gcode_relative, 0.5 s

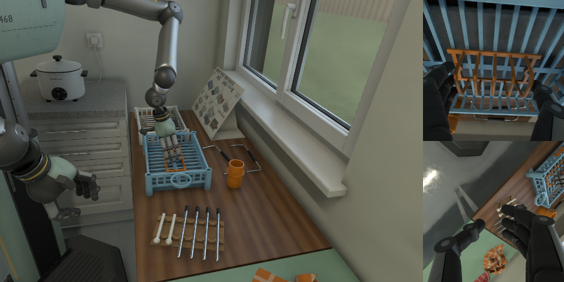R 421 -213 237, 10 46 -88, 1 89 47, 25, tips 0 -23 145, 23 21 146, 0 20 146, -23 21 146. L 409 293 95, 21 14 -97, -53 85 1, 118, tips 0 70 145, 23 -67 146, 0 -66 147, -23 -67 146. Base. Camera 825 -588 689, -24 84 -49, 95 31 8

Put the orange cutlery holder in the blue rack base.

T1 G91 G1 X0.0 Y0.0 Z0.0 A0.0 B0.0 C0.0 S26.1
T2 G91 G1 X0.0 Y0.0 Z0.0 A0.0 B0.0 C0.0 S126.1
T2 M100 (thumb) 0.0 3.2 -0.1
T2 M100 (index) 0.0 -3.9 0.0
T2 M100 (middle) 0.0 -3.4 0.0
T2 M100 (ring) 0.0 -3.4 -0.1
